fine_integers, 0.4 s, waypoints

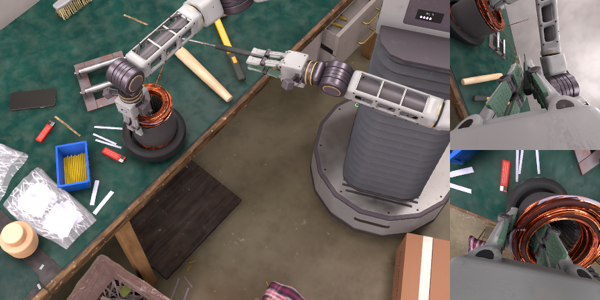R 502 -766 154, -2 -1 -100, -96 27 1, 36. L 307 -470 304, -14 -98 -16, -1 -16 99, 12. Camera 1294 -199 1641, -45 -18 -87, -29 96 -4
50159,-76558,15437,18790,-24915,-17,3621,30713,-46977,30350,17288,-1145,-1114,1184

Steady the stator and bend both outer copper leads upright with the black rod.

50306,-75155,15433,22454,-21900,109,2646,28106,-46563,27595,17062,-2096,-1964,43
